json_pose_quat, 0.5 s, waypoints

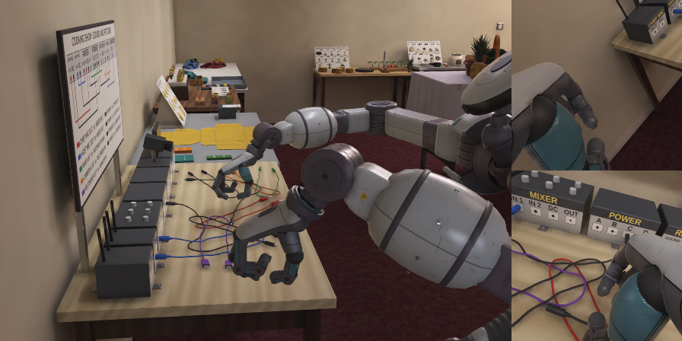R 802 -485 61, 4 33 -94, 99 -10 0, 13, tips 24 35 133, 26 82 135, 9 54 93. L 783 381 232, 0 0 -100, -93 37 0, 6, tips 24 -39 133, 26 -77 135, 9 -54 93. Base. Camera 871 1211 702, -8 -95 -30, -100 9 0
{"right": {"position": [0.802, -0.485, 0.061], "rotation": [0.112, -0.732, -0.660, -0.125], "gripper": 0.013, "thumb": [0.024, 0.035, 0.133], "index": [0.026, 0.082, 0.135], "middle": [0.009, 0.054, 0.093]}, "left": {"position": [0.783, 0.381, 0.232], "rotation": [0.000, -0.561, 0.828, 0.000], "gripper": 0.006, "thumb": [0.024, -0.039, 0.133], "index": [0.026, -0.077, 0.135], "middle": [0.009, -0.054, 0.093]}, "base": [0.000, 0.000, 0.000]}

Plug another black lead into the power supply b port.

{"right": {"position": [0.801, -0.481, 0.021], "rotation": [0.121, -0.712, -0.680, -0.124], "gripper": 0.005, "thumb": [0.024, 0.037, 0.133], "index": [0.026, 0.078, 0.135], "middle": [0.008, 0.054, 0.093]}}
